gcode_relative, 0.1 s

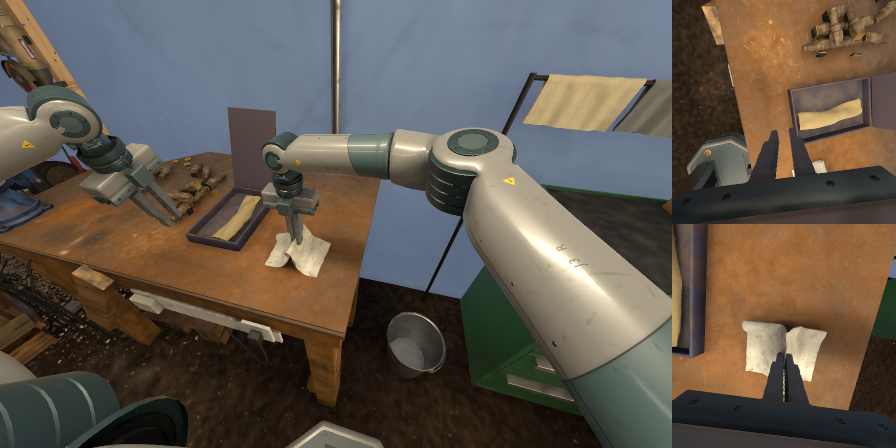R 550 250 117, 0 1 -100, 2 -100 -1, 4. L 449 529 220, 21 0 -98, 98 0 21, 20. Base. Head 15 42. Camera 136 26 592, 71 19 -67, 26 -97 0

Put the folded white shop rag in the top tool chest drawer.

T1 G91 G1 X-0.5 Y-0.2 Z11.3 A0.0 B0.0 C0.0 S4.7
